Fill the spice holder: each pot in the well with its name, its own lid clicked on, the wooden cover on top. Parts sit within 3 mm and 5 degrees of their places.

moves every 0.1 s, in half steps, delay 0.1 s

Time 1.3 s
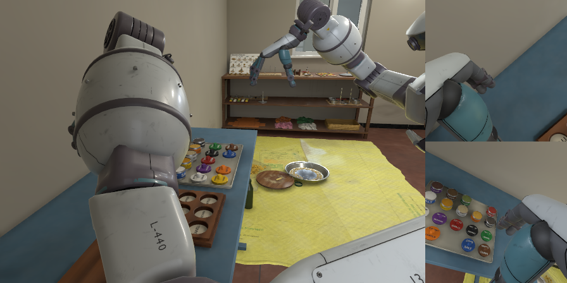C520 R555534499500600500409500541119t521486652i530630654m506630655e667540533 L442553390500600500591500458119t522514652i530370654m506370654e493556282

hold
B500499500
B499496500
B498492500
B498487500
B497483500
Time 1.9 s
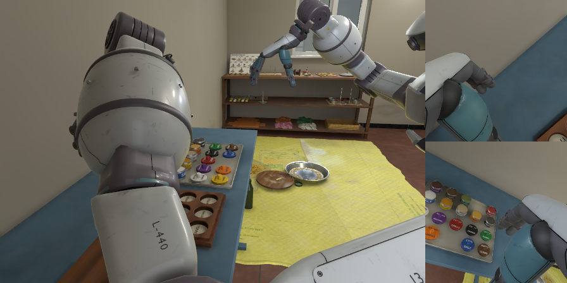C520 R556534500500600501409500541119t521486652i530630654m506630655e668540534 L443554391500600500591500458119t522514652i530370654m506370654e494556283

B496479500
B495476500
B495473500
B495470501
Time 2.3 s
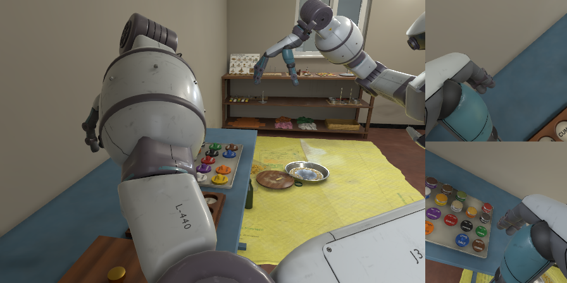C520 R560534506500600500409500541119t521486652i530630654m506630655e672540541 L447554396500600500591500458119t522514652i530370654m506370654e499556289

B494467501
B493464500
B493462500
B493461500
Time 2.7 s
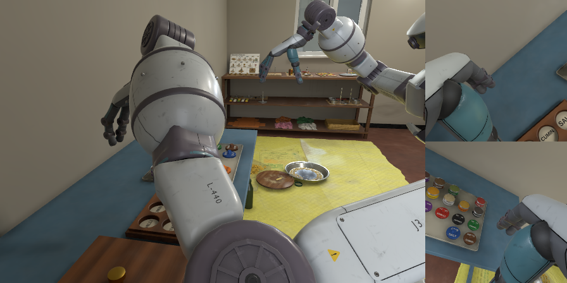C520 R568534517500600500409500541119t521486652i530630654m506630655e680540552 L455554408500600500591500458119t522514652i530370654m506370654e507556300

B493460501
B492459500
B492459500
B492459500
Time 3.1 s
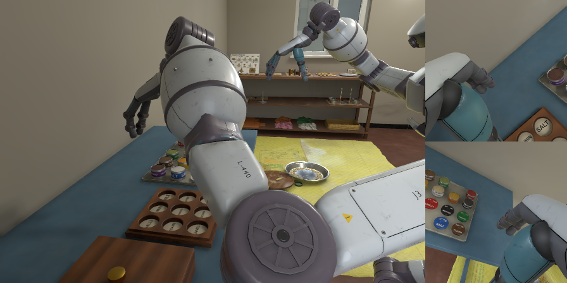C520 R577534531500600500409500541119t521486652i530630654m506630655e689540565 L465554421500600500591500458119t522514652i530370654m506370654e516556314

B493460501
B493461501
B493462500
B493464500
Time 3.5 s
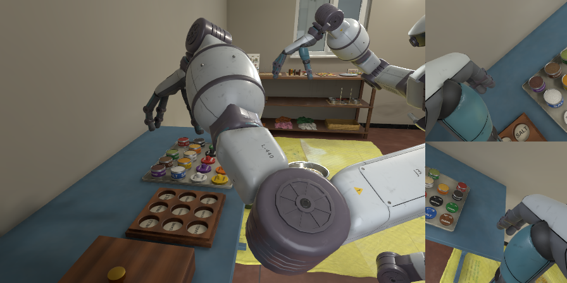C520 R587534545500600500409500541119t521486652i530630654m506630655e698540579 L475553435500600500591500458119t522514652i530370654m506370654e526556327

B494467500
B494470500
B495472500
B496476500
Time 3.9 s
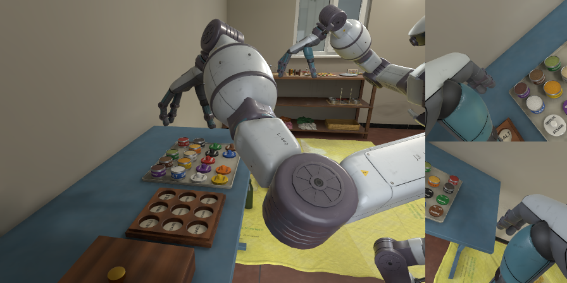C520 R595534556500600500409500541119t521486652i530630654m506630655e706540591 L483553447500600500591500458119t522514652i530370654m506370654e534556339

B497479500
B497483500
B497487501
B498492500
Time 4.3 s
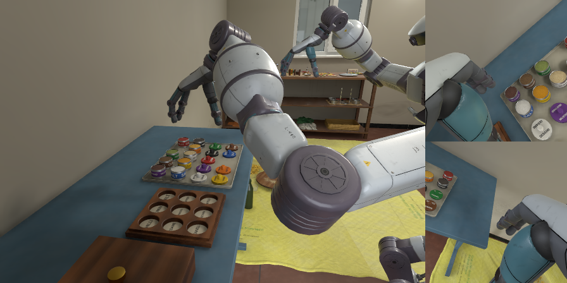C520 R600534564500600500409500541119t521486652i530630654m506630655e711540598 L488553454500600500591500458119t522514652i530370654m506370654e539556346

hold
hold
hold
hold
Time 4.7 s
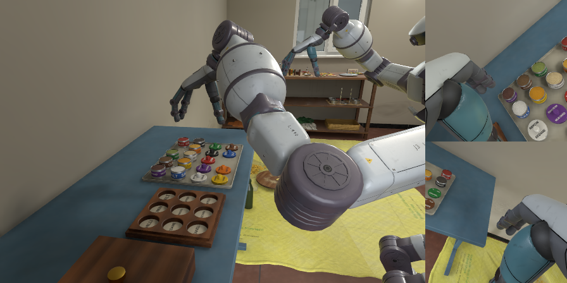C520 R601534565500600500409500541119t521486652i530630654m506630655e713540600 L489553456500600500591500458119t522514652i530370654m506370654e540556348

L497502507500502500500
L490504518499506498500
L479512533499512496500
L467518548499516496500
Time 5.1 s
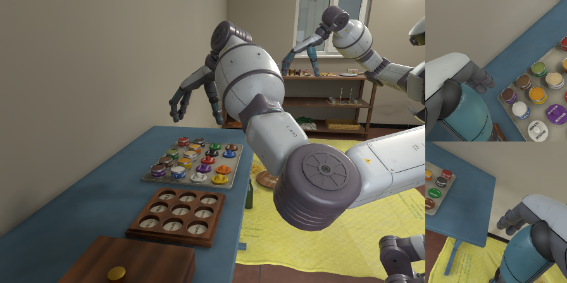C520 R601534565500600500409500541119t521486652i530630654m506630655e713540600 L488554456500600500591500458119t522514652i530370654m506370654e540556349

L457524562499520496500e488500551
L453528574499524496500e486496562
L447532583501528497500e485496569
L446540590502528499500e488502577
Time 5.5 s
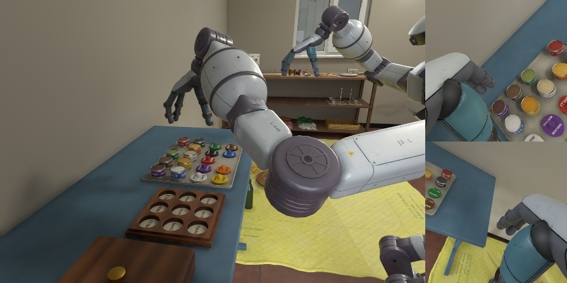C520 R601534565500600500409500541119t521486652i530630654m506630655e713540600 L480558469504600499583496445119t522514652i530370654m506370654e537556360

L444542594504528499500e490500580
L446542593503528501500e494500585
L450544588502528503500e496498582
L455542584503524505500e500498577
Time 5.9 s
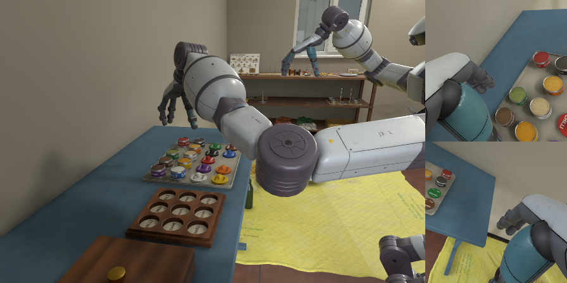C520 R601534565500600500409500541119t521486652i530630654m506630655e713540600 L469566487506600498570494429119t522514652i530370654m506370654e535555377

L460542574504520507500e500498569
L465536563504518507500e503498560
L471530550503514508500e503498548
L477520539503510508500e502498537
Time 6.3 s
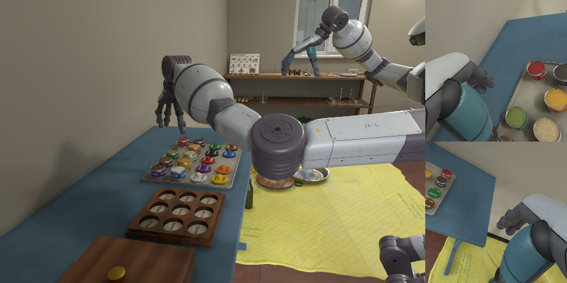C520 R601534565500600500409500541119t521486652i530630654m506630655e713540600 L461574501504600499560497420119t522514652i530370654m506370654e535554392

L488514525502506506500e501498521
L493506512e501500509
hold
hold
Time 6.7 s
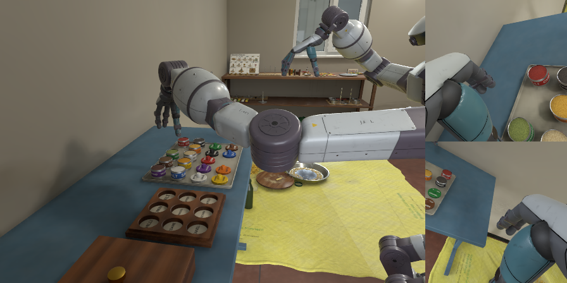C520 R601534565500600500409500541119t521486652i530630654m506630655e713540600 L457578508500600499554500416119t522514652i530370654m506370654e535553398

hold
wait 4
Li502500500m501500500
Li503500500m502500500
Li503500500m503500500
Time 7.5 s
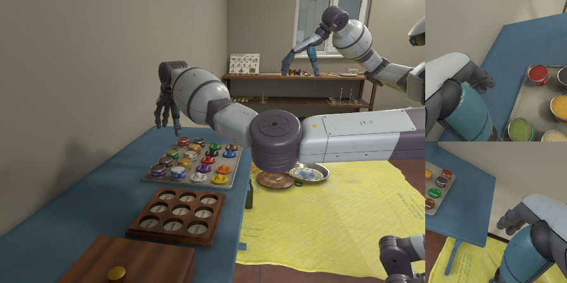C520 R601534565500600500409500541119t521486652i530630654m506630655e713540600 L457578508499600500555500416119t522514652i530370654m506370654e535554398

hold
hold
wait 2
L503518501t500499500i500504501m500502500
L503540501502502499500t500495501i500508501m500505500
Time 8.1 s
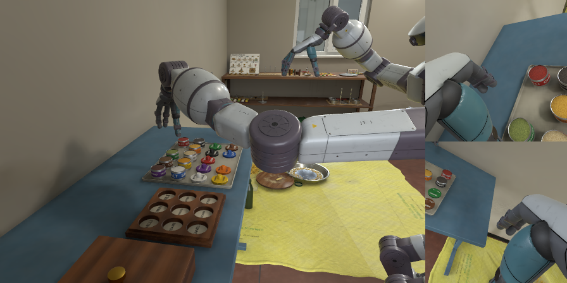C520 R601534565500600500409500541119t521486652i530630654m506630655e713540600 L457578508499600500555500416119t522514652i533371654m509370654e535554398

L503566501t500492501i501511501m500508500
L500572500t500490501i501511500m500510500
L502568499t500490501i500510500m500511500
L500548500t500489500i500510500m500511500
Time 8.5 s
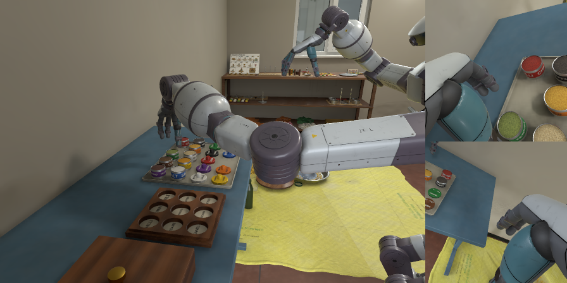C520 R601534565500600500409500541119t521486652i530630654m506630655e713540600 L458591508500600500554500416102t522504653i534384655m509380654e536560396

L500524500t500489500i500510500m500511500
Lt500489500i500511500m500511500
Lt499490500i500510500m500511500
Lt500489500i500504500m500511500
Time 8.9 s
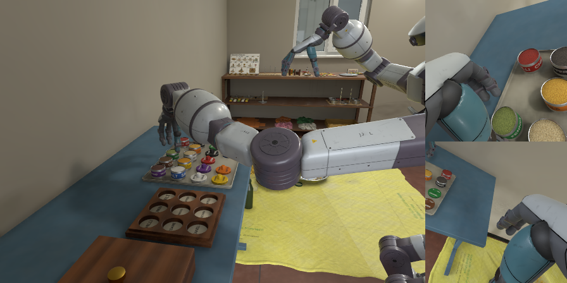C520 R601534565500600500409500541119t521486652i530630654m506630655e713540600 L458595508500600500554500416075t522491653i534397655m509393654e536564396

Lt500492500i500504500m500505500
Lt500498500m500504500
Lt500502500i500501500m500501500
L500502500t500496499i500503499m500504499
L500516500t500498500i500500499m500501500
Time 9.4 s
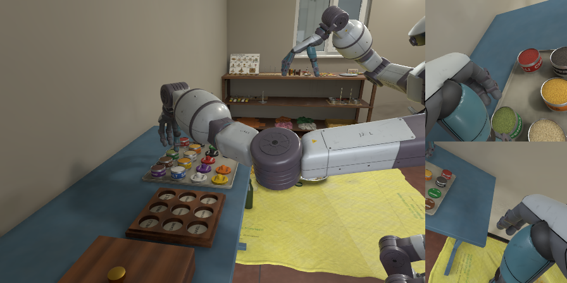C520 R601534565500600500409500541119t521486652i530630654m506630655e713540600 L458595508500600500554500416061t521484654i534402655m509402654e536564396

L500530500t500494500i500503500m500503500e502508496
L500538500t500501500i500499500m500499500
L500532500t500501500
L502522499i500498500
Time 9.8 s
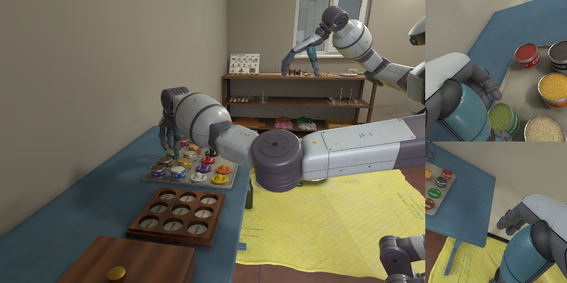C520 R601534565500600500409500541119t521486652i530630654m506630655e713540600 L458599508500600500554500416056t522480653i534404654m509404654e537565395

L500508500
hold
Lt500498500i500501500m500501500
Lt500494500i500505500m500505500
Lt500491500i500508500m500508500
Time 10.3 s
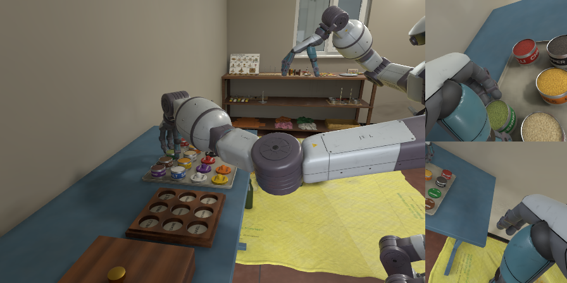C520 R601534565500600500409500541119t521486652i530630654m506630655e713540600 L458603508500600500554500416059t521482653i534402654m509403654e537567395

Lt500495500i500510500m500510500
Lt500496500i500501500m500501500
Lt500491498i500502499m500501499
Lt501483497i499504499m500503498
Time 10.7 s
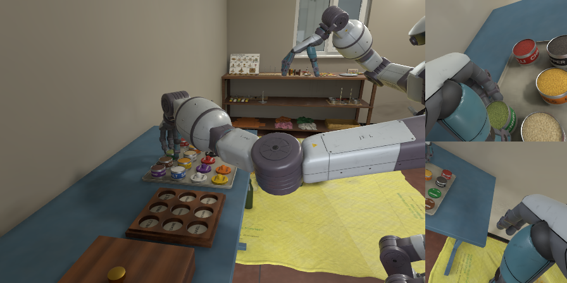C520 R601534565500600500409500541119t521486652i530630654m506630655e713540600 L458603508500600500554500416046t521477654i534410655m509410654e537567395

Li499506499m500506498
Lt501485497i499509499m500509498
hold
hold
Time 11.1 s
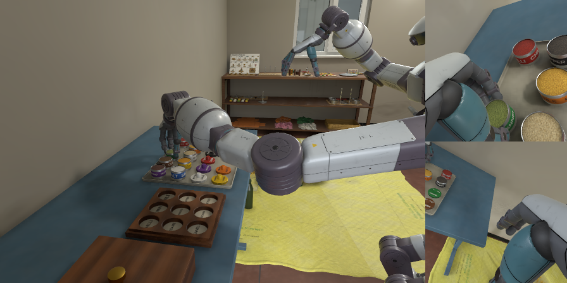C520 R601534565500600500409500541119t521486652i530630654m506630655e713540600 L458603508500600500554500416044t521473653i534409654m509409654e537567395

L500480500
L501458494
L509438473
L515436442
L521452412e493492409
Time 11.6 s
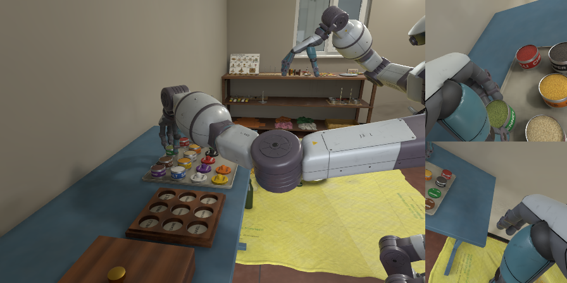C520 R601534565500600500409500541119t521486652i530630654m506630655e713540600 L458596506500600500554500416044t521473653i534409654m509409654e536565393

L525474393e501502387
L528492382e508510377
L529496380
L531500382
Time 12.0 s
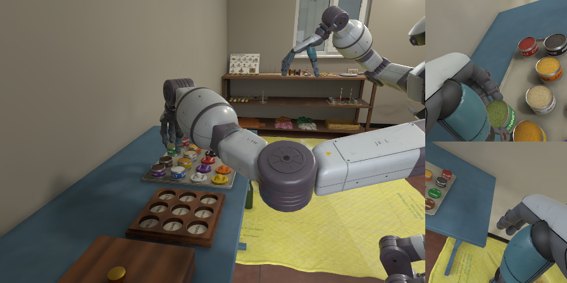C520 R601534565500600500409500541119t521486652i530630654m506630655e713540600 L463589486499600501554501416044t521473653i534409654m509409654e537565372

L531500382
L529502380
L529500380e535496389
L529502380
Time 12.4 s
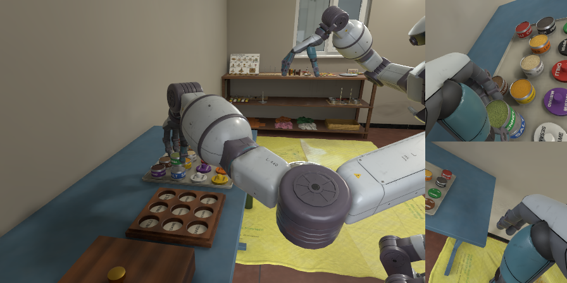C520 R601534565500600500409500541119t521486652i530630654m506630655e713540600 L470589463499600501554501416044t521473653i534409654m509409654e542567348

L529500380
L529502380
L531500382
L529500380e559478400
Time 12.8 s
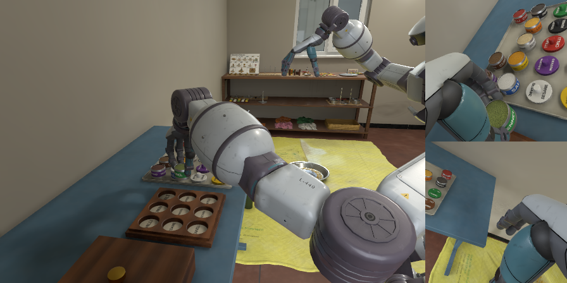C520 R601534565500600500409500541119t521486652i530630654m506630655e713540600 L476589439499600501554501416044t521473653i534409654m509409654e552566326

L529500380e563472402
L529500380e566468407
L529502383e569466412
L528504389
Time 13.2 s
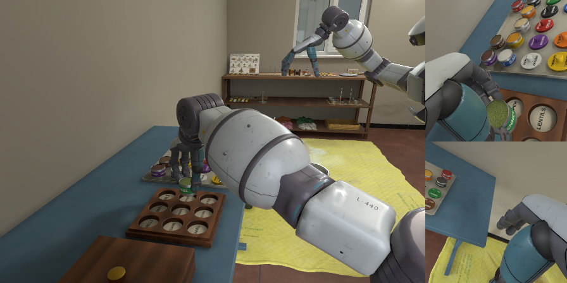C520 R601534565500600500409500541119t521486652i530630654m506630655e713540600 L482589415499600501554501416044t521473653i534409654m509409654e565561307

L524504398
L519508423
L512510449
L506508477
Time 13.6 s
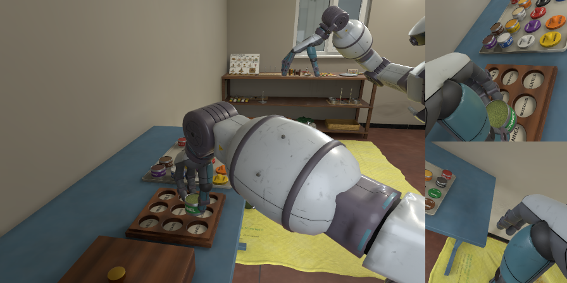C520 R601534565500600500409500541119t521486652i530630654m506630655e713540600 L488590395499600501554501416044t521473653i534409654m509409654e578554292

L502504492
hold
hold
L500516500
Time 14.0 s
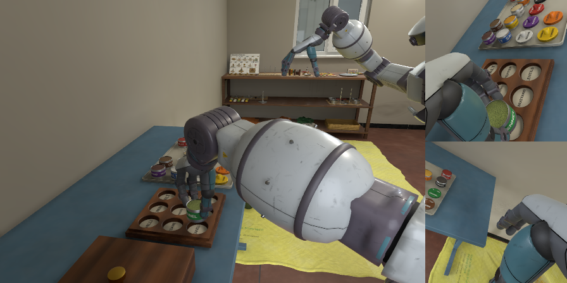C520 R601534565500600500409500541119t521486652i530630654m506630655e713540600 L488591392500600501554501416044t521473653i534409654m509409654e580553290

L499532498
L499542498
L497538499
L500534500
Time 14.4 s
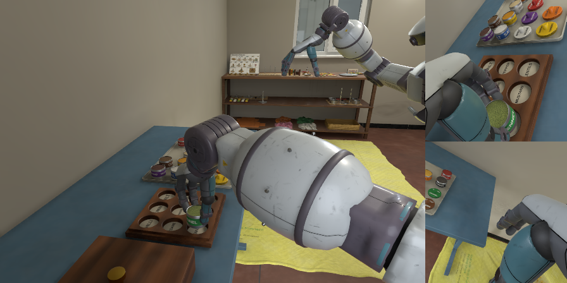C520 R601534565500600500409500541119t521486652i530630654m506630655e713540600 L488596392500600500554500416044t521473653i534409654m509409654e581554290

L500528500
L502518499
hold
hold
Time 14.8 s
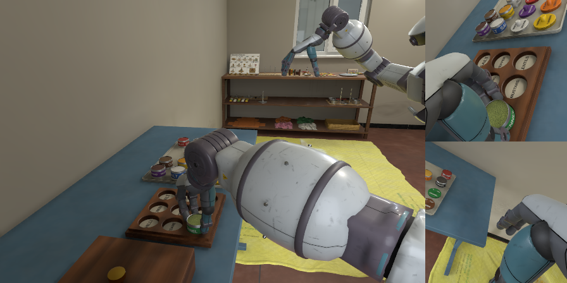C520 R601534565500600500409500541119t521486652i530630654m506630655e713540600 L488602392500600500554500416044t522473653i534409654m509409654e581555290

hold
L500500500t501492499i499504499m500504499
Lt501500500i500501500m500501500
Lt500501500i500499500m500499500
hold
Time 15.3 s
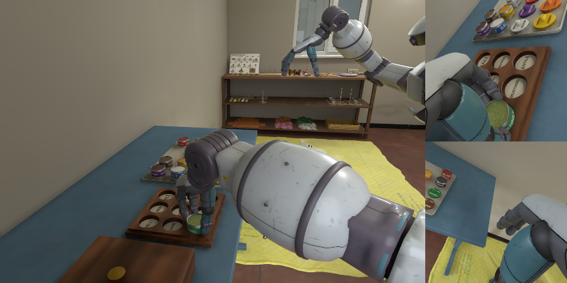C520 R601534565500600500409500541119t521486652i530630654m506630655e713540600 L488602392500600501554500416047t522475653i534408655m509408654e581555290

Lt500501500i500499500m500499500
Li500499500m500499500
Lt500503500i500496500m500496500
hold
Lt500503500i500498500m500498500
hold
L500490500t500504500i500498500m500499500
L498472501t500503500
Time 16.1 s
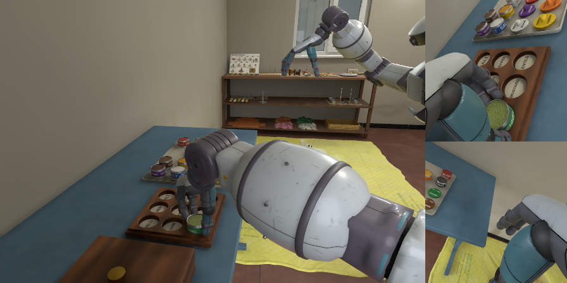C520 R601534565500600500409500541119t521486652i530630654m506630655e713540600 L488602392500600500554500416054t521479653i534404655m509404654e581555290

L498454516m500498500
L497444540
L494452568e454514542
L490468595e440522558
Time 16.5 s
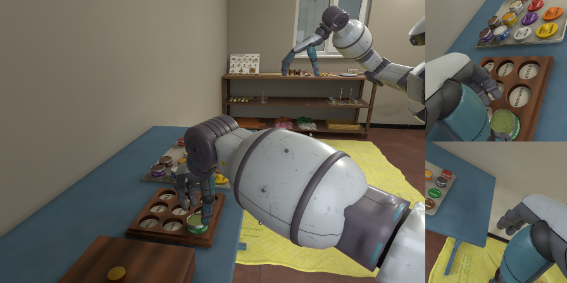C520 R601534565500600500409500541119t521486652i530630654m506630655e713540600 L488594395500600501554501416059t521481653i534402655m509402654e579555292

L488486610
L487498616
L487500616
L490500616
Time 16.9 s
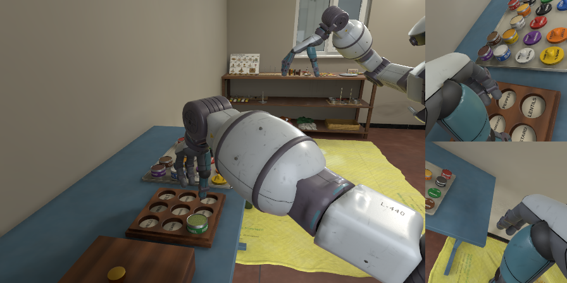C520 R601534565500600500409500541119t521486652i530630654m506630655e713540600 L485590416500600500554500416059t521481653i534402655m509402654e566561305

L490500616
L489500615e446516590
L489500615e451510589
L489500615e455508592
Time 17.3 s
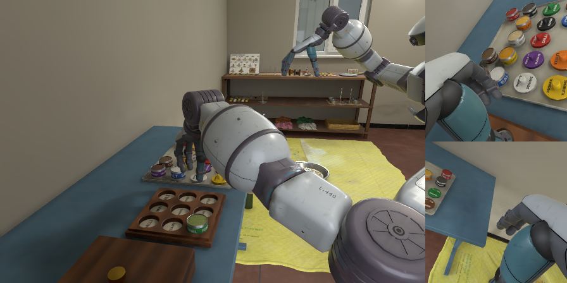C520 R601534565500600501409500541119t521486652i530630654m506630655e713540600 L483590439501600500554500416059t521481653i534402655m509402654e553566324

L491502614
L489500615
L489500615
L489500615
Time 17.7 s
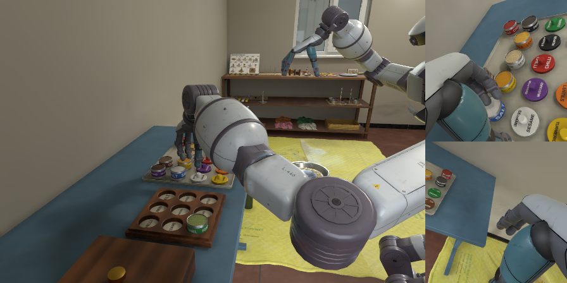C520 R601534565500600501409500541119t521486652i530630654m506630655e713540600 L481590459501600500554500416059t521481653i534402655m509402654e544568343

L489502615e474496603
L489502615e478492602
L490506609e484494599
L492514601e489500593
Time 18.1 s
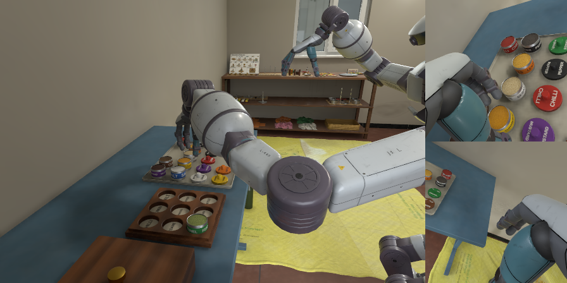C520 R601534565500600501409500541119t521486652i530630654m506630655e713540600 L478590483501600500554499416059t521481653i534402655m509402654e538568365

L492520579
L493524552
L495520525
L498512508
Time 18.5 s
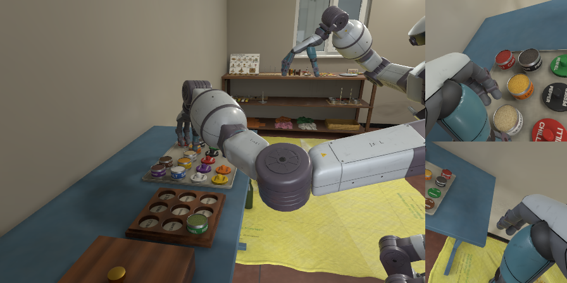C520 R601534565500600500409500541119t521486652i530630654m506630655e713540600 L476593502501600500554499416059t521481653i534402655m509402654e537568381

hold
hold
hold
L500516500
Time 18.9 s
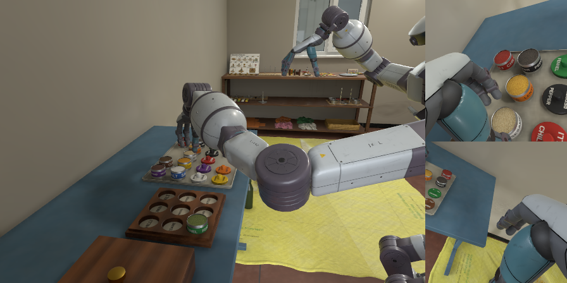C520 R601534565500600500409500541119t521486652i530630654m506630655e713540600 L476595504500600500554500416059t521481653i534402655m509402654e537569382

L500532500
L499540498
L499534498
L500520500
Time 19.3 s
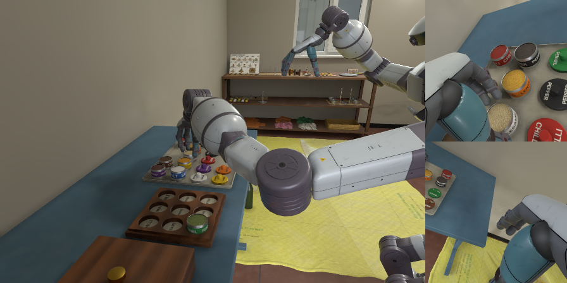C520 R601534565500600500409500541119t521486652i530630654m506630655e713540600 L476601504500600500554500416059t521481653i534402655m509402654e538571381

hold
hold
L500500500t500498500i500502500m500501500
Lt500494500i500505500m500505500
Lt500491500i500509500m500508500
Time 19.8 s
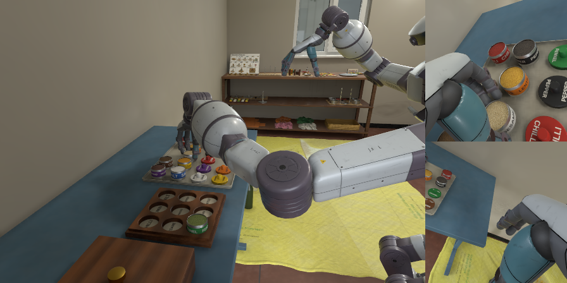C520 R601534565500600500409500541119t521486652i530630654m506630655e713540600 L476603504500600500554500416057t521481653i534403655m509402654e538573381

Lt500495500i500506500m500510500
Lt500497500i500505500m500504500
Li500501500m500500499
Lt501491499i499503499m500501499
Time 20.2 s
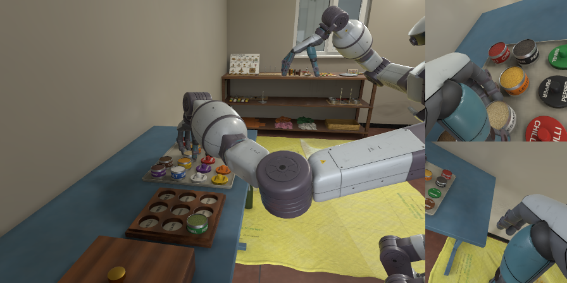C520 R601534565500600500409500541119t521486652i530630654m506630655e713540600 L476603504500600500554500416046t521476653i534409655m509410655e538573381

Lt501485497i499506498m500505498
Lt501484497i499508499m500507499
Lt501484497i499509499m500508499
Lt501485497m500508498
hold
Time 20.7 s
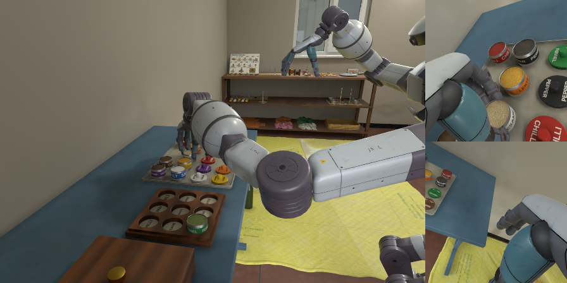C520 R601534565500600500409500541119t521486652i530630654m506630655e713540600 L476603504500600500554500416044t521474653i534409655m509409654e538573381

hold
L500482500
L499462496
L499438479e492466484
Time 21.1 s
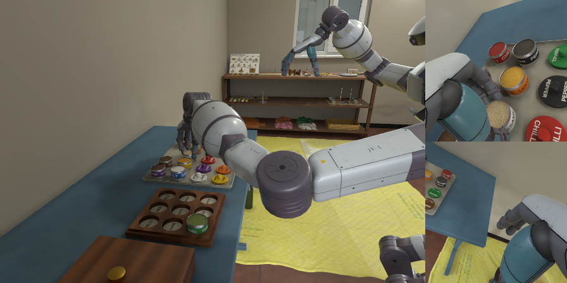C520 R601534565500600500409500541119t521486652i530630654m506630655e713540600 L476602504500600500554500416044t521474653i534410655m509409654e538573381

L498432456
L495440427
L494462403
L493482390
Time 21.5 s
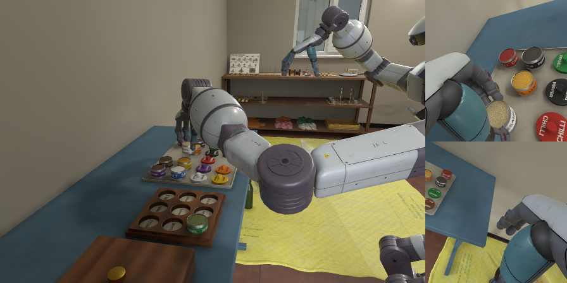C520 R601534565500600500409500541119t521486652i530630654m506630655e713540600 L476589496500600500554501416044t521474653i534410655m509409654e537567375

L493492387
L495500386e519498404
L495500386e521492405
L495500386
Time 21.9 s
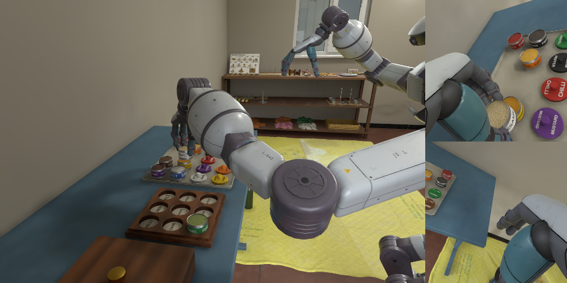C520 R601534565500600500409500541119t521486652i530630654m506630655e713540600 L475587474499600501554501416044t521474653i534410655m509409654e540567355

L493500387
L493500387
L494500389
L496500388e536486419
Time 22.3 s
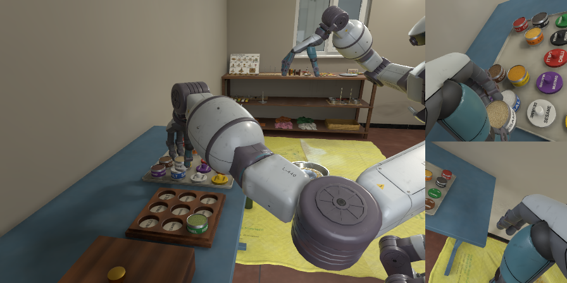C520 R601534565500600500409500541119t521486652i530630654m506630655e713540600 L474587451499600501554501416044t521474653i534410655m509409654e546567337

L496498388e538482420
L493498387e541482423
L493500387
L493500387
